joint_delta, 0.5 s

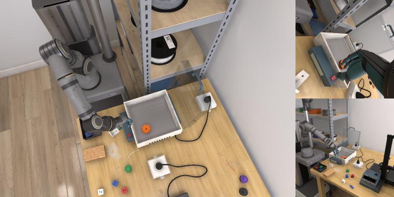R joints 34 19 41 110 32 59 -122, 425 125 868, 17 7 -98, -28 96 2, 22, tips 13 21 105, 18 56 106, 3 56 106. Torso joints 433. Camera 735 154 1821, -40 12 -91, 32 95 -1

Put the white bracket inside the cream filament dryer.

R526570426467395589505496t500503500i500498499m501499500
